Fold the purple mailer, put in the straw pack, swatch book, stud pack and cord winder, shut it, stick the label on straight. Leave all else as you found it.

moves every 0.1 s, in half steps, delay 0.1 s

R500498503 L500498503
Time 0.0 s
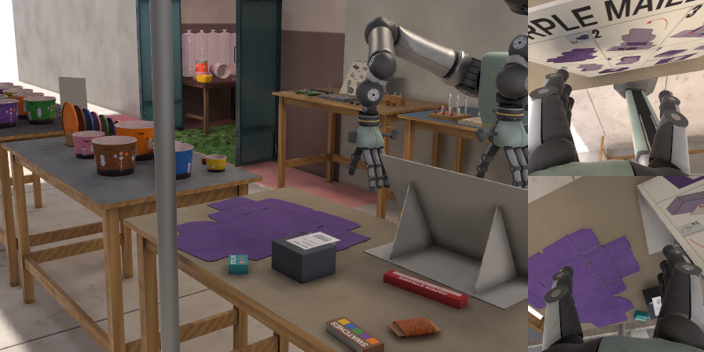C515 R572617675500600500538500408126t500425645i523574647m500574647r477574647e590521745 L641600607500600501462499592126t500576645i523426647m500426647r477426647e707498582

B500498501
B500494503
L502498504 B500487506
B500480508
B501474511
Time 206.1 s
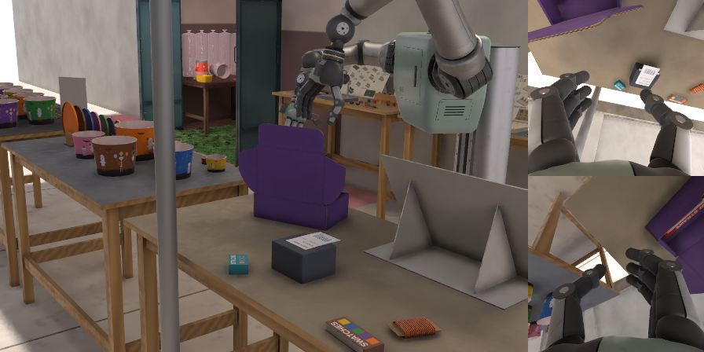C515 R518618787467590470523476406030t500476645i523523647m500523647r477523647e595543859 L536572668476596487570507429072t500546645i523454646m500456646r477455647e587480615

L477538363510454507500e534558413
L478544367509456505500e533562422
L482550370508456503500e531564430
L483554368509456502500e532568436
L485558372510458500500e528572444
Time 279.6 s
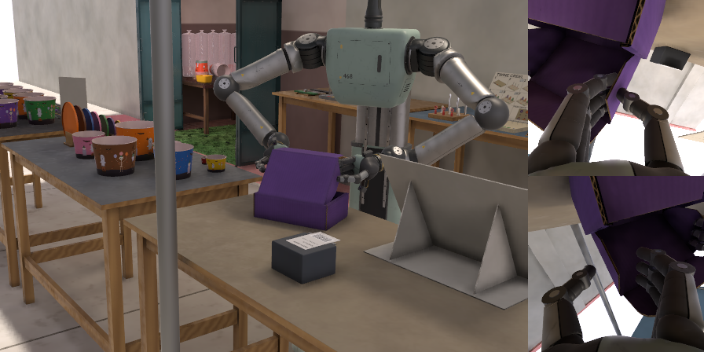C515 R510626741493513401598481491060t500460644i523538647m500538647r477538646e465576849 L556625710419513443558519421000t500509643i523496647m500495647r477493647e674579725

R485498552e496494555
R449498549
R438490535509508489500
R448476518525520471500
R466464502531524463500
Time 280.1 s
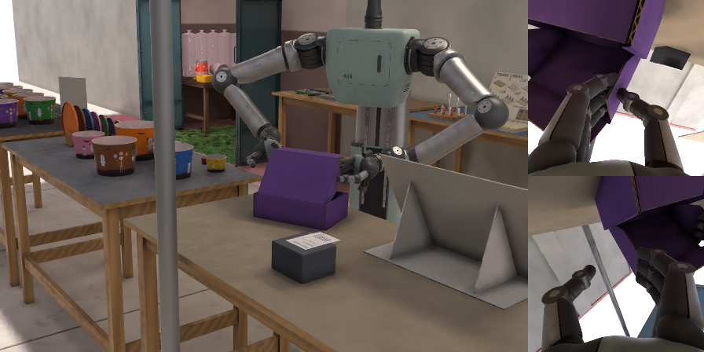C515 R500625753490519402596475485060t500460644i523538647m500538647r477538646e463571863 L556625710419513443558519421000t500509643i523496647m500495647r477493647e674579725

R476458492530522465500
R480458487527520468500
R484460485524520473500e488438499
R491464483521518476500e487438480
R497466480520514477500e488438463
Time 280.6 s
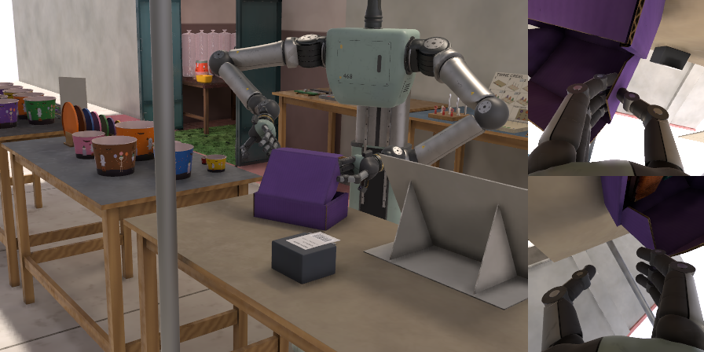C515 R494615750481546413580456459060t500460644i523538647m500538647r477538646e459555869 L556625710419513443558519421000t500509643i523496646m500495647r477493647e674579725

R496466482520514477500e489432449
R500466480523516477500
R507466475525518474500
R510466475525520474500 Lt500478489r500521488
R519462469528522471500
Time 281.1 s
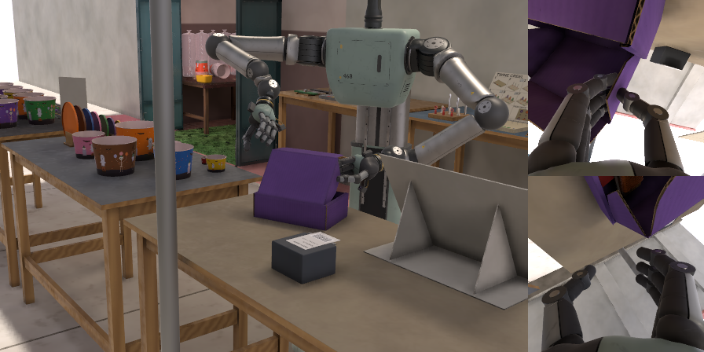C515 R494606743482565426563450441060t500460644i523538647m500538647r477538646e457538855 L556625710419513443558519421000t500509643i523496646m500495647r477493647e674579725

R537458458532526464500
R556460450537528458500e541432375
R572468449540530455500e549444381
R582476452540532455500e554462387
R587490459537530455500
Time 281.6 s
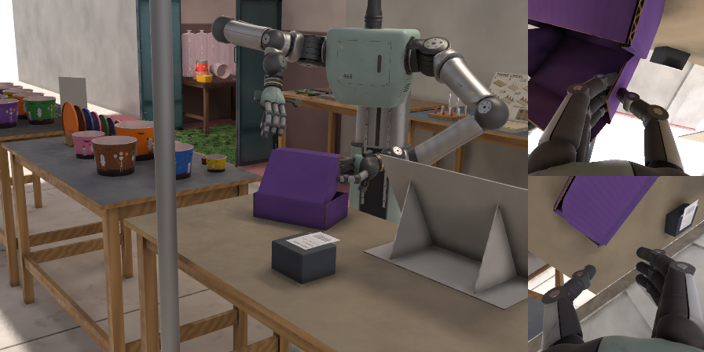C515 R508597732495589454527457414060t500460644i523538647m500538647r477538646e466522826 L556625710419513443558519421000t500509644i523496646m500495647r477493647e674579725

R588502461537530455500
R583518468537528455500
R571530474536528457500
R551542483536530457500
R529540492529526462500
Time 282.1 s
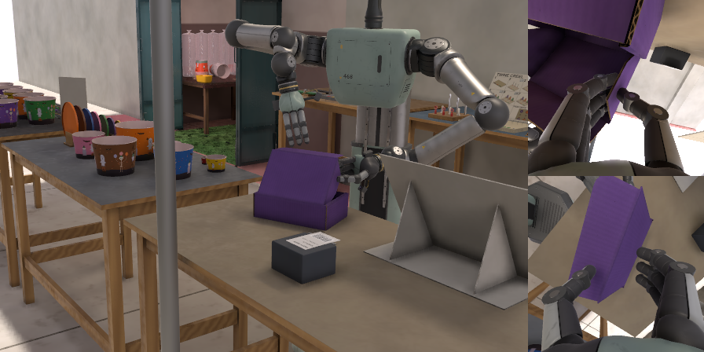C515 R530601723525596485489488401060t500460644i523538647m500538647r477538646e479524802 L556625710419513443558519421000t500509644i523496646m500495647r477493647e674579725

R512522497
R503504502502502494500 Li500514493m500522487r500522487
R500496503500500500500
R500498503
hold
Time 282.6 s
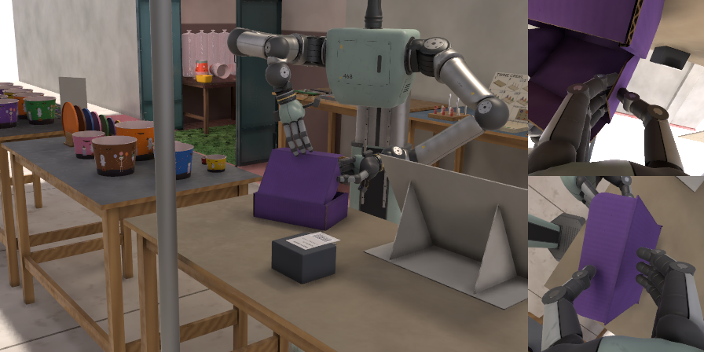C515 R533605723536593493479500402060t500460644i523538647m500538647r477538646e481531798 L556625710419513443558519421000t500509644i523496646m500495647r477493647e674579725

hold
hold
R498500503
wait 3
Lt500486494i500508496m500514493r500514493
Lt500498499i500502499m500502499r500503499
Lt500501500i500499500m500499500r500499500
hold
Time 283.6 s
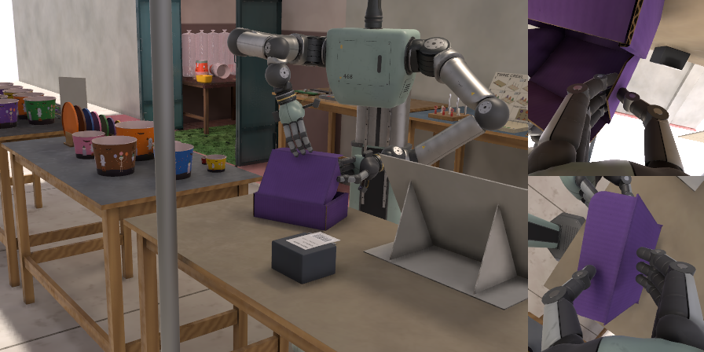C515 R532606723536593492480500402060t500460644i523538647m500538647r477538646e481531798 L556625710419513443558519421000t500509644i523495647m500494647r477492647e674579725

Lt500501500i500499500
Lt500501500m500500499r500500499
Lt500504500i500496499m500496499r500497499
Lt500510501i500490500m500489499r500491499
Lt500513500i500488500m500488499r500490499
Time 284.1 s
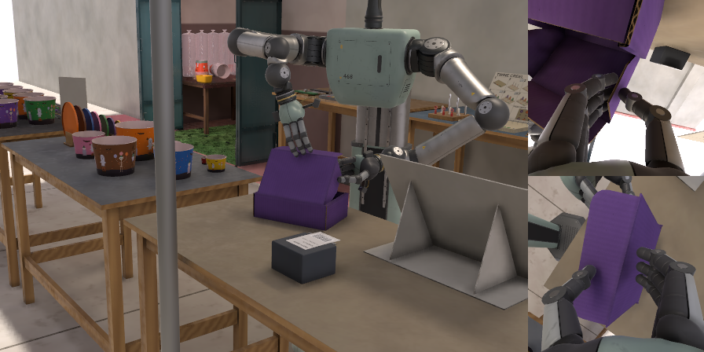C515 R532606722536593492480500402060t500460644i523538647m500538647r477538646e481531798 L556625710419513444558519421005t500514644i523492646m500491647r477489647e674579725

Lt500513500m500492500r500493500
Rt500500501 L500498503t500506500r500497500
Lt500500501
Lt500496500i500499500
Lt500496500i500499500
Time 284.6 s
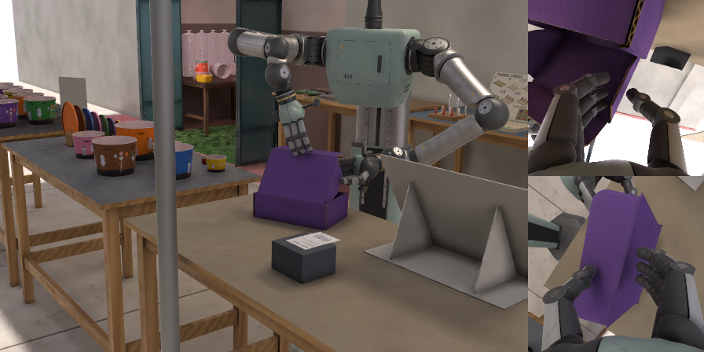C515 R532606722536593493480500402060t500461645i523538647m500538647r477538646e481531798 L556625710418513444558519421025t500524645i523482646m500481646r477481646e674579725

Lt500497500
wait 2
L500498503
L507496508
Rt500499500 L522494517
L538494526
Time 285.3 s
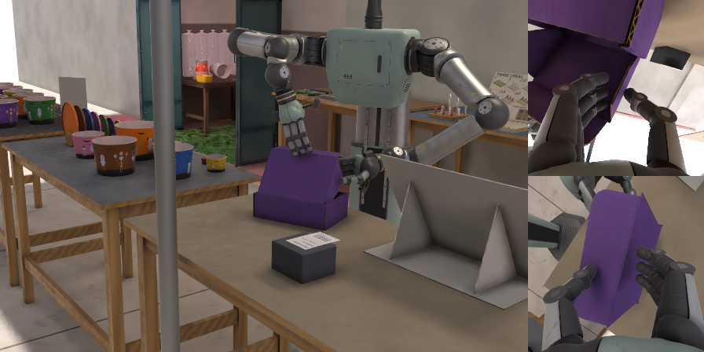C515 R532606722536593493480500402060t500461645i523538647m500538647r477538646e481531798 L557625711418513444558519421021t500521645i523481646m500481646r477481646e674579725

L541492532
L547492521
L558496494e558480520
L556498473507504498500e571454516
L536500472529510489500
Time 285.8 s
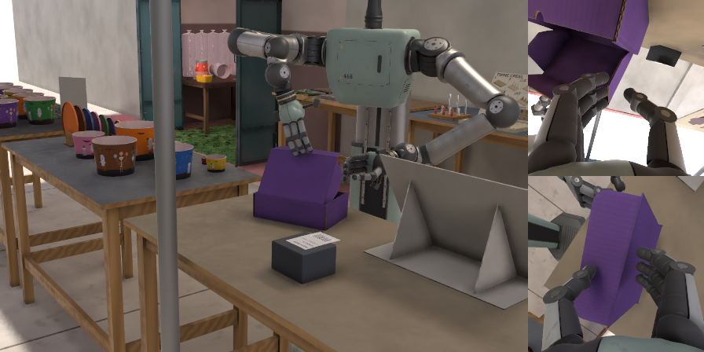C515 R532606723536593493480500402061t500460645i523538647m500538647r477538646e481531798 L569624714419513443558519421021t500521645i523481646m500481646r477481646e685577729

L514502478546514483500
Rt500500499 L495508484553514477500
L484514485554516476500
L475518483555516474500
L470522480558516471500e451452459
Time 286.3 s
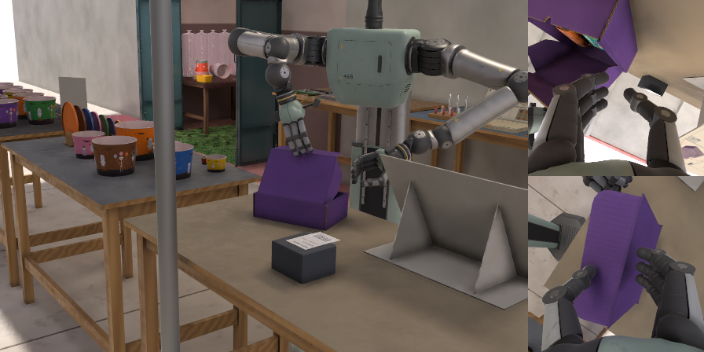C515 R532606723536593493480500402061t500460645i523538647m500538647r477538646e481531798 L572627709417544465553541426021t500521645i523481646m500481646r477481646e698557730

L469524481559516472500e428462452
L469524481562516472500e412470450
L469526491559518472500e398482452
Rt500500501 L471528498556516473500e395492459
L479524504536510482500
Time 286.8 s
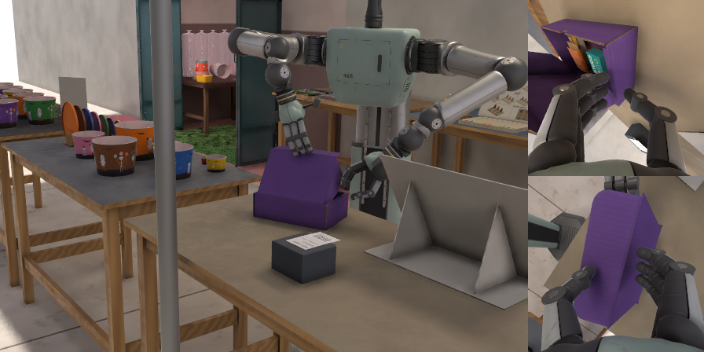C515 R532606722536593493480500402061t500460644i523538647m500538647r477538646e481530798 L565635704430571509557563447021t500521645i523481646m500481646r477481646e681548719

L490520507513504493500
L495516506
L498516506
Rt500501500 L499514504
L499516504
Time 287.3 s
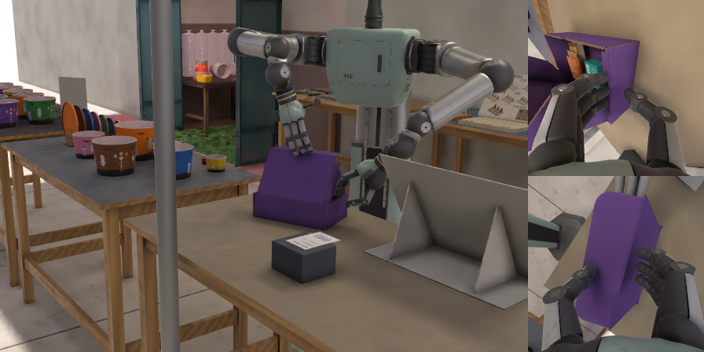C515 R533605723536593492480500402061t500460645i523538647m500538647r477538646e481531798 L562640705436573524560567455022t500521645i523479647m500481646r477481646e670549716

Li500504500
Li500505500
Li500506500m500502500
hold
R498500503 Li500508499m500503500
R497512508 L501512506
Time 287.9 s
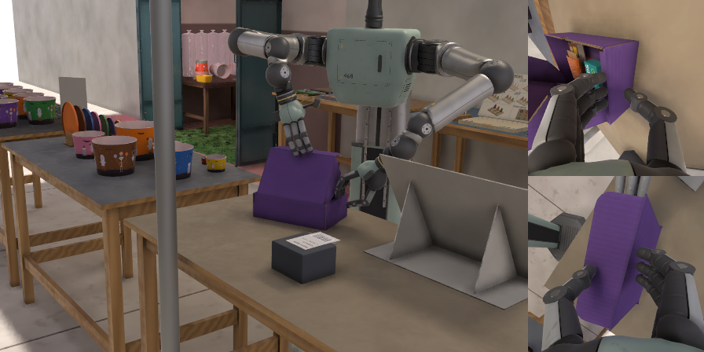C515 R532606723536593493480500402061t500460645i523538647m500538647r477538646e481531798 L562640705436572525559567456023t500521645i523477647m500479646r477481646e670550716

R494526511 L503510502i500509498
R499532514 Lm500504500
R505534516e490516507 Li500510498
R506532515497500500500e491512508 Li500511498m500504500
R504532511496502502500
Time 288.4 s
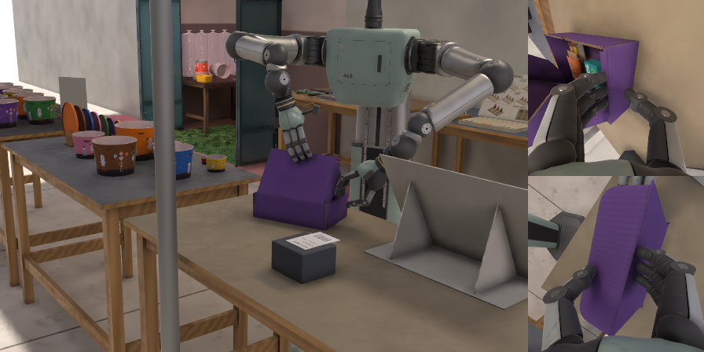C515 R532611725536593492479500402061t500460645i523538646m500538647r477538646e479534799 L562640705436573525559567456023t500521645i523478647m500480647r477481646e671550716

R503530510490500507500t500501499 Li500511497m500504500
R503530510484500511500m500499500r500499501 Li500512497m500504500
R501530506480500513500
R499534504477500513500 Li500512496m500504500
R498534503481500511500t500505500i500498500m500498500r500498500 Li500513496
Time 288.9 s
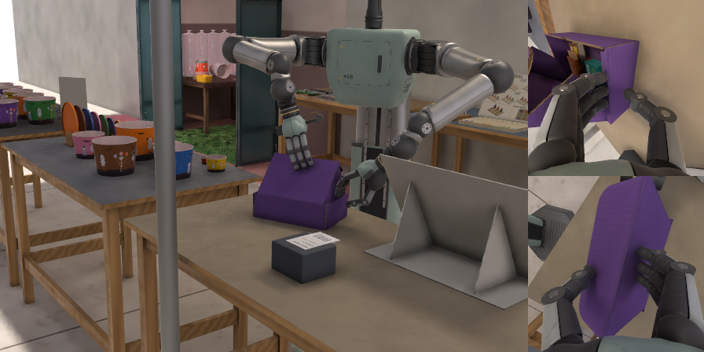C515 R534619727530594481480487403063t500458645i523538646m500538646r477539647e476538804 L562640705436572525559567456022t500521645i523479648m500481647r477481646e671550716

R497530500485500509500t500507500i500497500m500497500r500497500
R496524499490500507500 L503514502
R496524499490500507500
R499528502485500509500t500505500 Li500513495
R501528506484500511500t500503500i500499500m500499500 Li500514495m500503499
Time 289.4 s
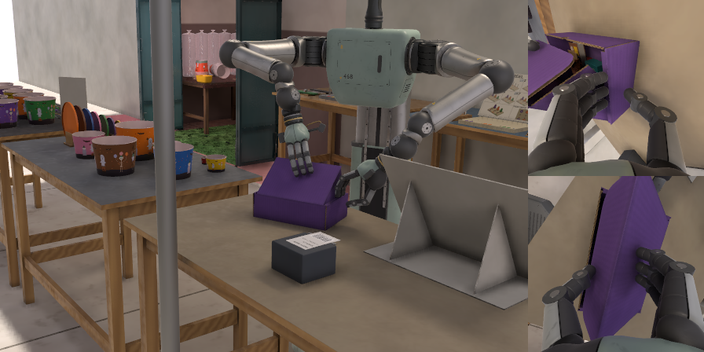C515 R534626727523592468481472406059t500460645i523537646m500537646r477537647e473542807 L562640705436572525559568456022t500521645i523479648m500481647r477481646e671550716

R501520506490500507500t500502500m500501500r500500499
Rt500501500i500501500 Li500514495
R497506500499500502500r500501500
hold
Rt500501500 Li500515494
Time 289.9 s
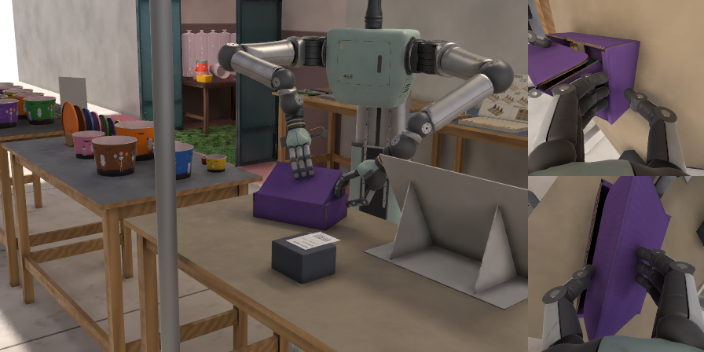C515 R534629728518590460483463409060t500460645i523537646m500537646r477537646e472545809 L562640705436572525559568456021t500521645i523480647m500481647r477481646e671550716

Rt500499500
R502508501495500504500
R508516509488500509500m500501500 Lm500502500
R518514526t500503500m500500501
R527506541499500502500t500506500i500498500m500498500r500498500e498498503 Li500516494
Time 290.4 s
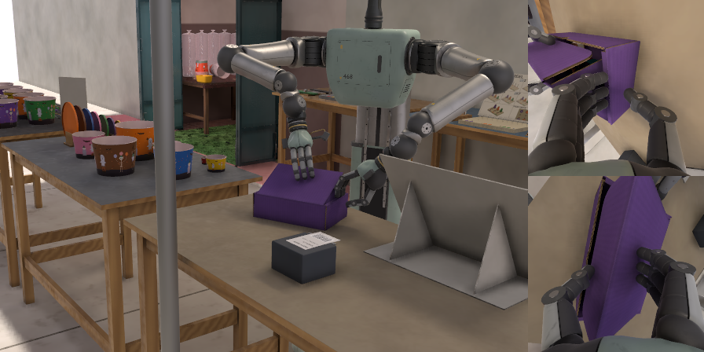C515 R535631729515588456484458411063t500459645i523538646m500539646r477539646e471546810 L562640705436572525559568456021t500521645i523480647m500481646r477481646e671550716

R527506541508500496500i500496500m500496500r500496500
R520508533513498493500
R514510521512498494500t500498500i500498500m500498500r500498500 L504514501497500498500
Ri500498500m500497500
Rt500497500r500496500 Li500516494
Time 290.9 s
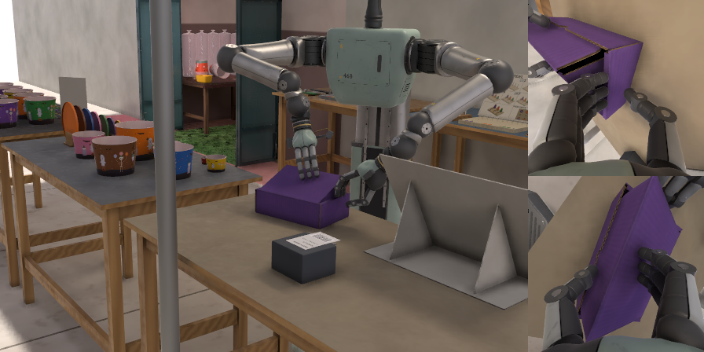C515 R539632736518590460482463409061t500463645i523540647m500541647r477541646e471546810 L562640705436572526558568456021t500521645i523480646m500481647r477481646e670550716

Ri500497500m500495500r500495500
Ri500496500r500494500 L504512501
R505508506m500494499 L504508498495508496500i500517494
R507510508500498500500r500493500 L504504495495516496500
R505512506m500494499r500493500 L502498494497520498500
R504514508502498501500i500496500r500493500 L503492492497520498500m500501499
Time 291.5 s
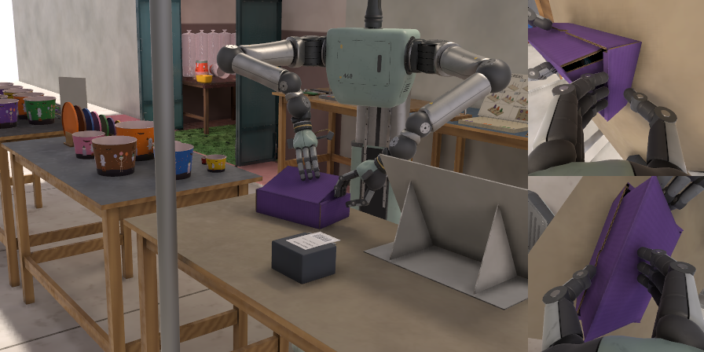C515 R540632736518590459482462409061t500461645i523539647m500539646r477540646e471546810 L562640705438573530555567451020t500521645i523480647m500482647r477481646e668549715

R504520508500498503500m500495500 L515484484497514498500m500499500
R504526511498500503500r500492500 L531474473m500498500
R504530511498500503500i500499499 L544458463
R503532510496500505500i500502500m500500501r500493500 L549450462i500496501
R501530506496500505500t500498501m500503501 L534464473i500488504
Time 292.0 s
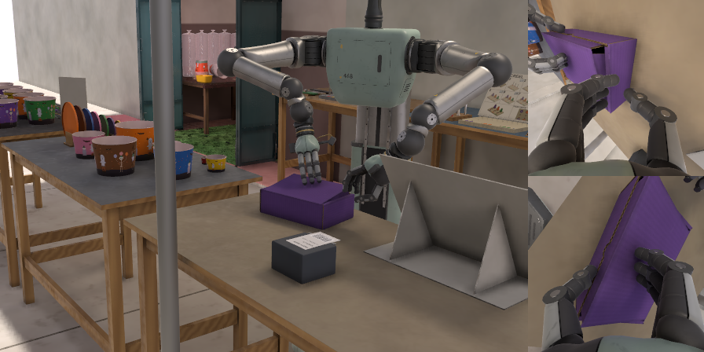C515 R541637737515589457484459410056t500461645i523535646m500534646r477539647e471549810 L569633698441573534552567446021t500521645i523496641m500481646r477481646e668545715

R501524506498500503500m500503500r500493499 L512486491i500487505
R501522506498500503500
R501520506i500501500 L498498503i500496501
R501518506500500500500m500501500
R499518504 Li500499500
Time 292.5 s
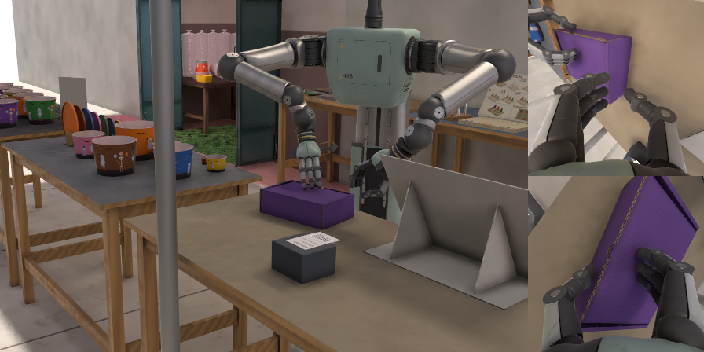C515 R541641738512588453485455412060t500460645i523537647m500537647r477539646e472553810 L572630696442574534552566446022t500521645i523482646m500481646r477481646e671542715

R498518503r500491501
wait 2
Rr500489502
hold
Rr500488501 L497500500
hold
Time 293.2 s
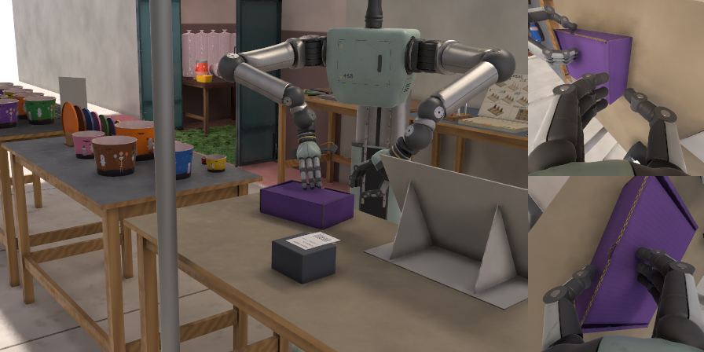C515 R541641738511587452486453413061t500460645i523538647m500538647r477540646e472554810 L572630696442574534552566446022t500521645i523482646m500481646r477481646e671542715

Rr500487501
R499516502 L498500499
hold
Rt500501500i500499500m500499500r500492500 L505498504497498500500e507492500
R499512504t500505500i500495500m500495500r500493500 L545484520485490493500e563482520
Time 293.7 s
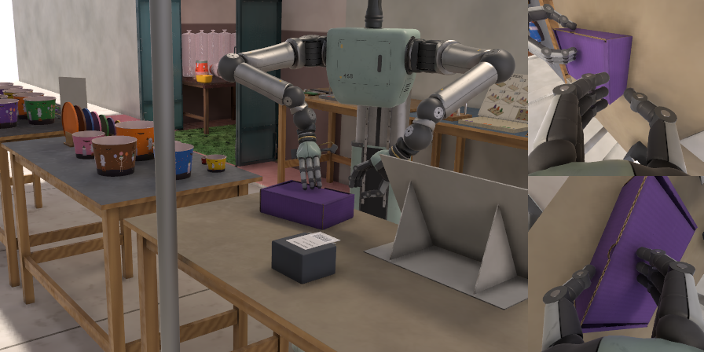C515 R541641738511587451486453413061t500460645i523538647m500538647r477540647e472554810 L572630696441574534552566446022t500521645i523482646m500481646r477481646e670542715

R497508508t500508500i500492500m500492500r500491500 L593468536469482484500e623476544
R497496513i500489500m500489500r500488500 L625458548462476481500
R495482519t500499500i500495500m500495500e494480505 L630458554461476478500
R490444530497504500500i500495500m500495500r500488500 L623458554460476477500
R479404540488512503500r500496500 L619460552461476478500
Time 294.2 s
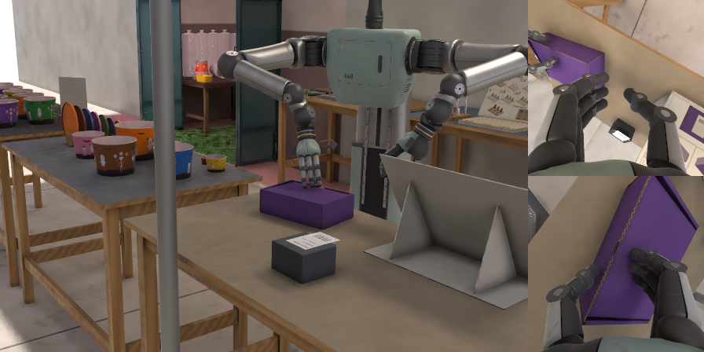C515 R541638741512588453485455412047t500464645i523528647m500528647r477531647e471552811 L600622705451587499571540442022t500521645i523481646m500481646r477481646e700538730

R469390524478520509500t500501500i500499500m500499500r500499500 L580472537474484485500
R459398488469526514500t500506499i500499500m500499500r500499500e498444499 L532488517
R455442437465528516500t500501500e515476474 L504502501
R455490395463528515500t500503500r500497500e525514458 L498504496501500498500
R459520380466528514500t500505500e532542449
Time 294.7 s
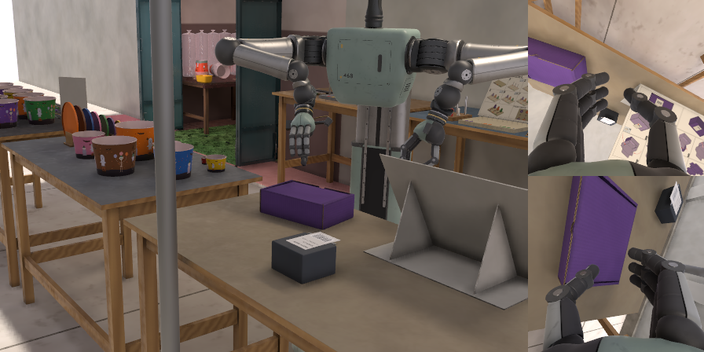C515 R531616736492573432474433431044t500465645i523526647m500526647r477528647e469540814 L614618711459589481579524444022t500521645i523481646m500481646r477481646e714540743

R462526380466526514500e533554454
R463522384466526514500t500506500e534554456
R459518383465528516500t500503499i500499499m500498499r500498499e551532441
R453500381462528516500t500501500i500501500m500500499r500500499e563500428
R449480385461528515500t500502500i500501500m500501500r500501500e571490428
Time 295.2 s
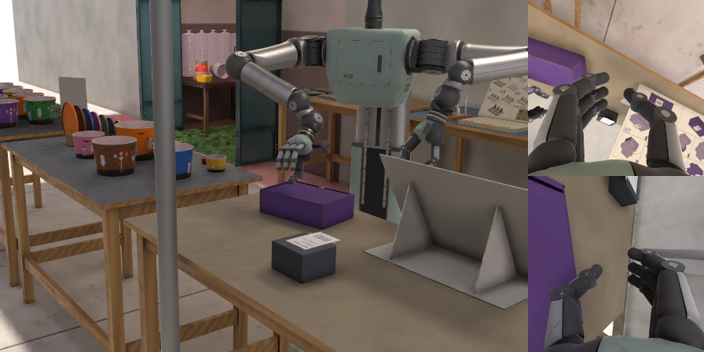C515 R521621705467550420470414459038t500471645i523526647m500526646r477526647e479552800 L614618711459589481579524444022t500521645i523481646m500481646r477481646e714540743

R465478425471520511500i500501500
R488488473m500500501
hold
hold
hold
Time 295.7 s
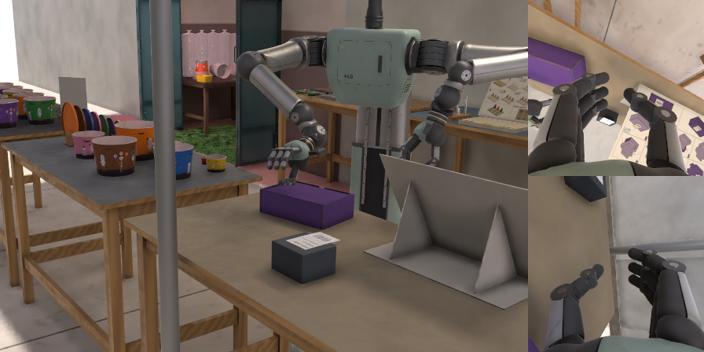C515 R513618688453532418472406480036t500472645i523526646m500526647r477526646e489551791 L614618711459589481579524444022t500521645i523481646m500481646r477481646e714540743

R500500500
hold
R500500500 L502500504
R500500500
hold
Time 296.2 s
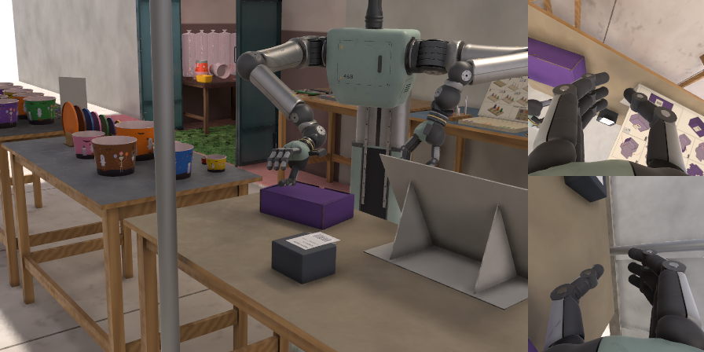C515 R513618688453532418472406480036t500472645i523526646m500526647r477526646e489551790 L614618711459589481579524444022t500521645i523481646m500481646r477481646e714540743

hold
L499498502
B504505501
B511515502
B519528504
B527538506
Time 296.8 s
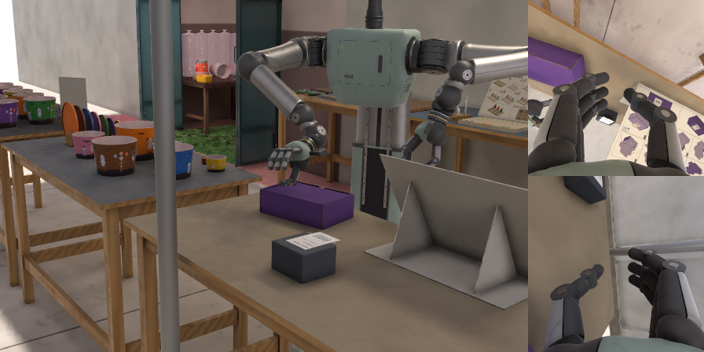C515 R514618687453531417472406480036t500472645i523526646m500526647r477526646e491551787 L614617710459589481579524444022t500521645i523481646m500481646r477481646e716540741

B532545507
B533547507
B532546506
B528539505
B521530504
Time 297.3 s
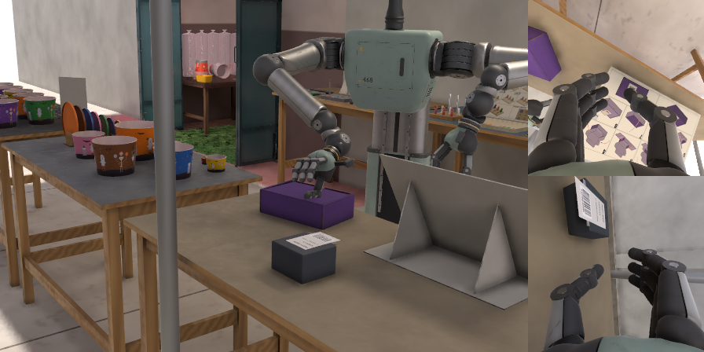C515 R532619656455532417473406479036t500472645i523526646m500526647r477526646e505551758 L632618682460589480581525446022t500521645i523481646m500481646r477481646e731540718

B513519503
hold
hold
hold
hold
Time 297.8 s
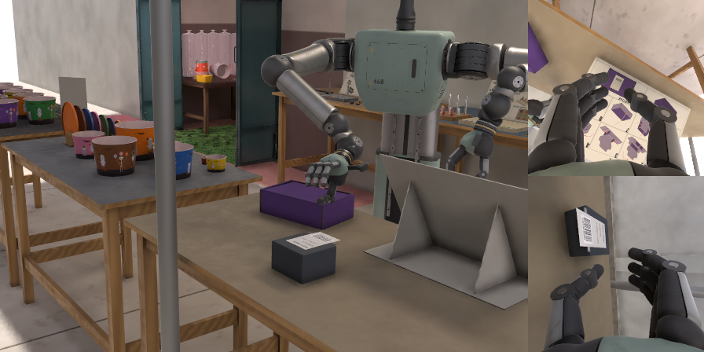C515 R538618647456532416473406479036t500472645i523526646m500526647r477526646e509550748 L637618673460589480581524447022t500521645i523481646m500481646r477481646e736540709

hold
hold
hold
hold
hold
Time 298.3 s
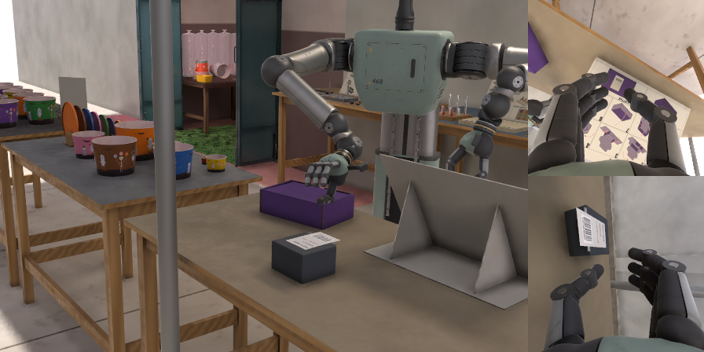C515 R538619646456532416473406479036t500472645i523526646m500526647r477526646e510551748 L637618673460589480581525447022t500521645i523481646m500481646r477481646e736540709

hold
R518530483
R536560462
R547574453
R548570451
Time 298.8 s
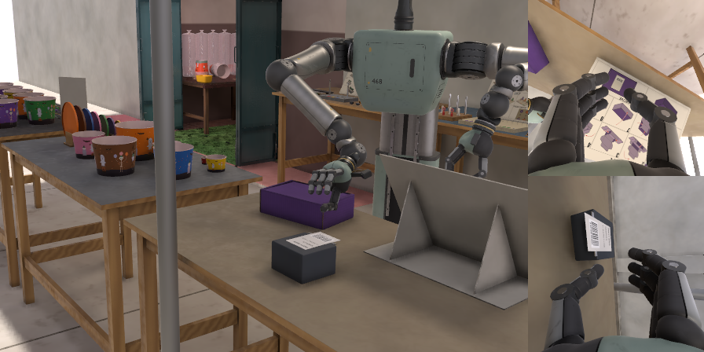C515 R541625643456532416473406479036t500472645i523526646m500526647r477526646e516555744 L637618673460589480581524447022t500521645i523481646m500481646r477481646e736540709

R545558459498500499500
R536546467
R520528477
R507514490
R501504498
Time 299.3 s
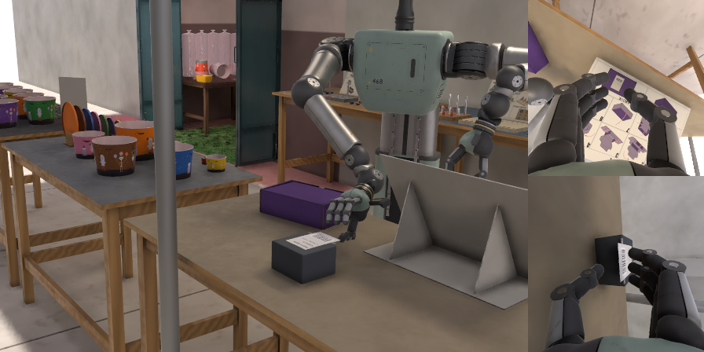C515 R552640632455531416472406480036t500472645i523526646m500526647r477526646e534567738 L637618673460589480581524447022t500521645i523481646m500481646r477481646e736540709

hold
hold
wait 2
R498496503
R498494506
hold
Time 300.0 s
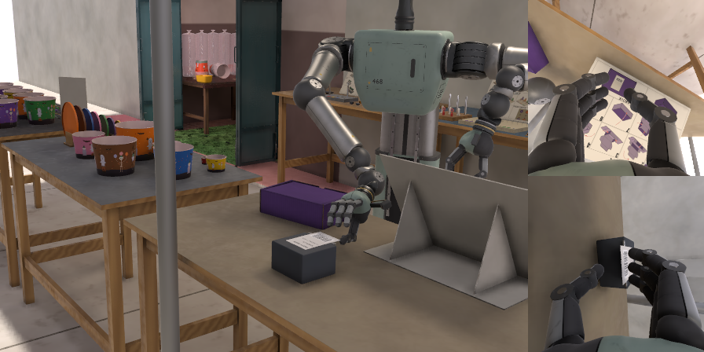C515 R552641631456531416472406480036t500472645i523526646m500526647r477526646e535568738 L637618673460589480581524447022t500521645i523481646m500481646r477481646e736540709

hold
hold
R482500494t500503500i500497500m500496500r500497500
R467500484t500505500i500496500m500494500r500495500
R460500479t500505500i500496500
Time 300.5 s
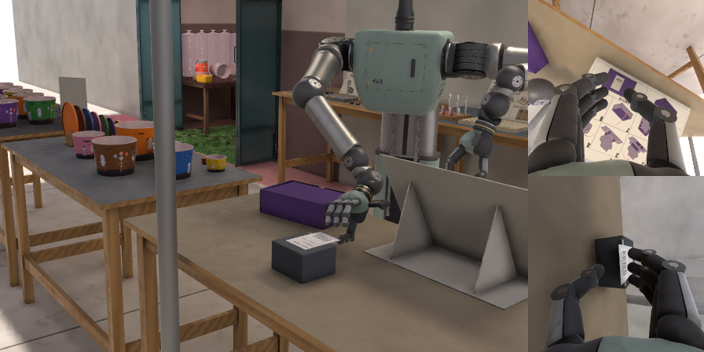C515 R551640631456531416472406480035t500473645i523526646m500525647r477526646e534567738 L637618673460589480581524447022t500521645i523481646m500481646r477481646e736540709

R466498479500500500500t500505500i500496500m500494500r500495500
R474498485t500505500i500496500m500494500r500495500
R483496492t500505500i500496500m500494500r500495500
R491496498t500505500i500496500m500494500r500495500
Rt500505500i500496500m500494500r500495500
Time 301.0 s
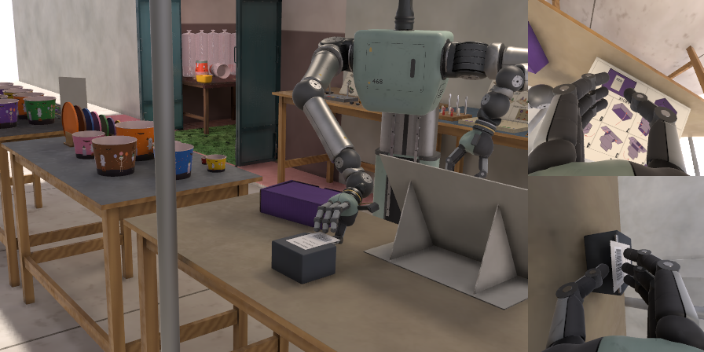C515 R543641625455531416472406479017t500481645i523519646m500515647r477518647e535568739 L637618673460589480581524447022t500521645i523481646m500481646r477481646e736540709

Rt500505500i500496500m500494500r500495500
R499498502t500505500i500496500m500494499r500495500
Rt500505500i500496500m500494499r500495500
Rt500505500i500496500m500495500r500495500
Rt500505500i500496500r500495500
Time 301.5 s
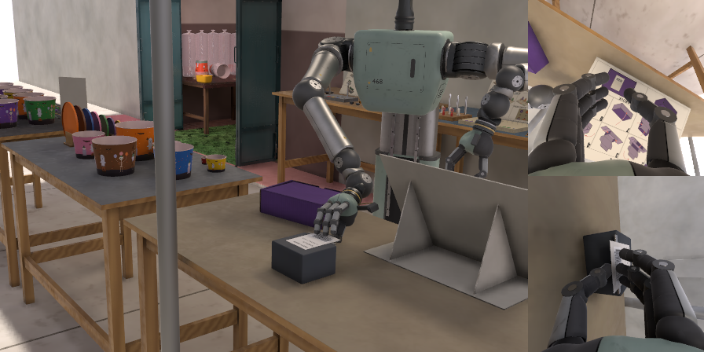C515 R542641625455531416472406479002t500488645i523513646m500507646r477510647e535568739 L637618673460589480581524447022t500521645i523481646m500481646r477481646e736540709

Rt500505500i500495500m500500499r500495500
Rt500506499i500495500m500500499r500500499
Rt500501499i500495500r500500499
Ri500495500
Rt500504499i500500499m500497499r500495499
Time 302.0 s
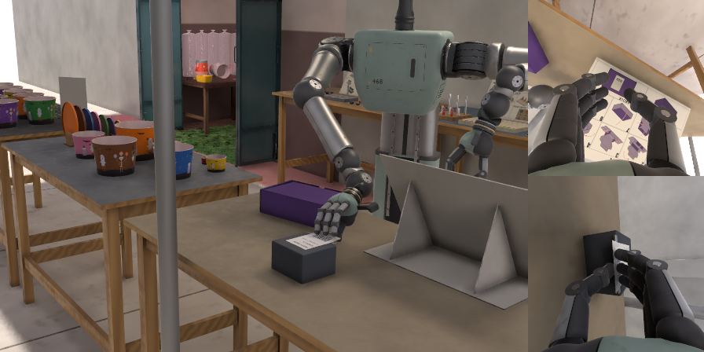C515 R543641625455531416473406479000t500491645i523507647m500508647r477510647e535568739 L637618673460589480581524447022t500521645i523481646m500481646r477481646e736540709

Rt500508497i500500498m500496498r500494498
Ri500500499
R499496504r500494498
R504492508m500495498
R513484513
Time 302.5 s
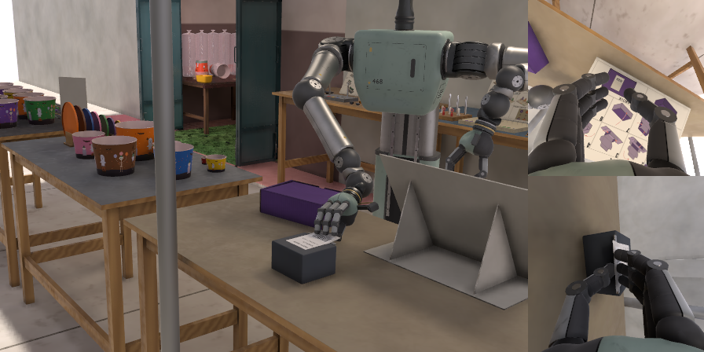C515 R542640625455531416473406480000t500492645i523507646m500508647r477509647e535568739 L637618673460589480581524447022t500521645i523481646m500481646r477481646e736540709

R526468522i500498499
R532450530r500497499
R525438530t500504498i500499500r500498499
R514434528500498500500e465462506
R479432524500486500500m500494498
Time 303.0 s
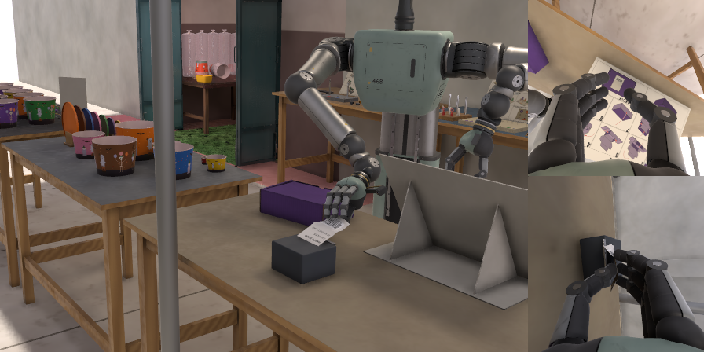C515 R549629631456532416472406479000t500494644i523506645m500508647r477504645e528563740 L637618673460589480581524447022t500521645i523481646m500481646r477481646e736540709

R444436517500472500500
R421446507500466500500e416418544
R418454502500464500500e419450556
R434468507500462500500e430472555
R451476521498462499500e437482555
